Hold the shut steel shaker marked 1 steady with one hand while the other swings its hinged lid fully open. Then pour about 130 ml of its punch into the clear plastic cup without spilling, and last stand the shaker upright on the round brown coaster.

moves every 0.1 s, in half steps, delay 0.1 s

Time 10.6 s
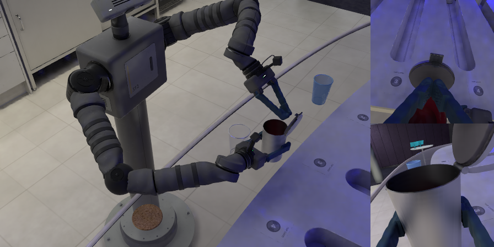C541 R574735494573517567568500426079e444729448 L574701487558564450434500425000e555660601

L414474574500500500500
L412472575
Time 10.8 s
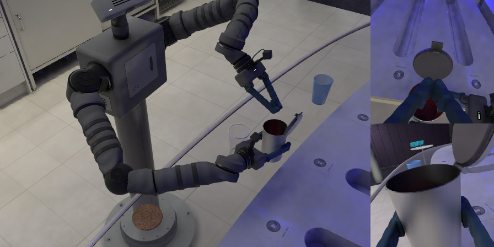C541 R574735494573517567568500426079e444729448 L566698493558564449434500425000e554656606

L415472572
L433478558
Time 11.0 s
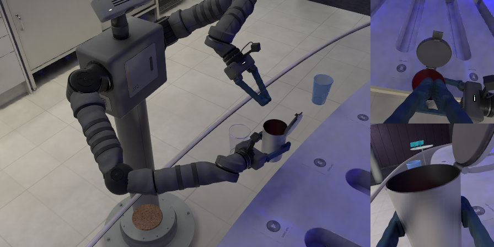C541 R574735494573517567568500426079e444729448 L558696500558564449434500425000e553652610

L453486540
L476494521
